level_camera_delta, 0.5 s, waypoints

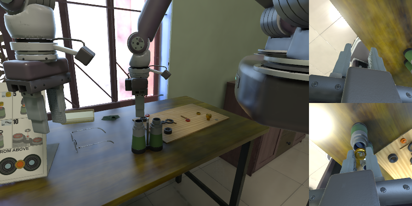R -45 229 565, 1 100 0, -10 0 99, 22. L -206 157 322, 0 100 0, 23 0 97, 36. Base. Camera 382, 1 33 94, 100 -3 0

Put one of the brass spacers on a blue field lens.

R495509497500500501478 L500500500500500500500
